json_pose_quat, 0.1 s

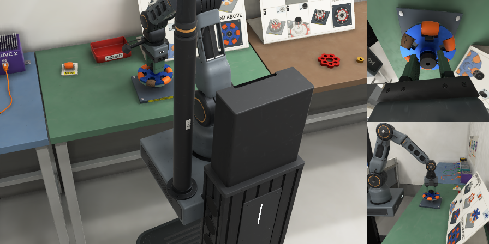R 433 21 101, 0 0 -100, 100 8 0, 41. Base. Camera -918 626 1207, 65 -35 -68, -46 -89 2
{"arm": {"position": [0.433, 0.021, 0.101], "rotation": [0.000, -0.680, -0.733, 0.001], "gripper": 0.041}, "base": [0.000, 0.000, 0.000]}

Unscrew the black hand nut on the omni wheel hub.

{"arm": {"rotation": [0.001, -0.797, -0.603, 0.001]}}
